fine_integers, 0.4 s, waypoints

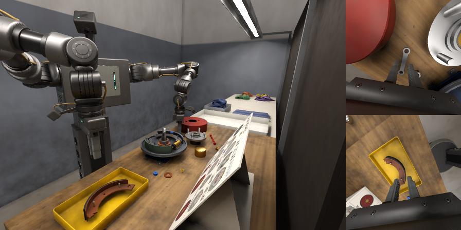R 552 -203 172, 0 0 -100, -100 5 0, 22. L 375 372 39, 0 0 -100, 69 -73 0, 25. Base. Camera 1039 -355 425, -68 68 -27, 70 71 2
55221,-20306,17173,21648,-22755,-20,2203,37527,37249,3889,-29142,-11617,10,2491,0,0,0

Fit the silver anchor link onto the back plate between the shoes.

55192,-20310,17203,21645,-22750,-24,2203,37587,37163,1519,-29168,-11779,33,2491,-9,0,-1
